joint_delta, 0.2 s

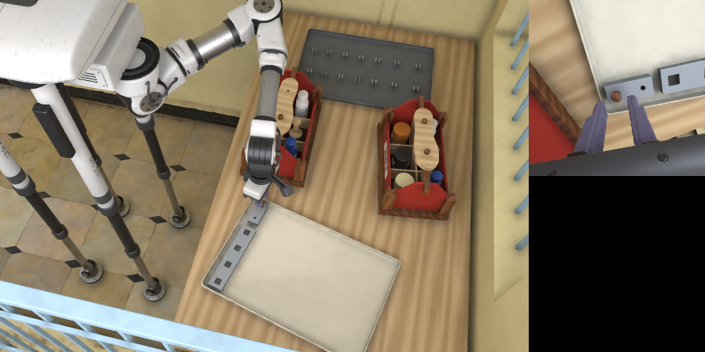R joints -49 103 102 135 89 73 -70, 565 -93 73, 0 0 -100, -25 -97 0, 27. Torso joints 610. Base. Camera 725 -746 1279, -12 51 -85, 97 23 0

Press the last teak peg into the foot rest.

R508484534495534487493500 B500500500
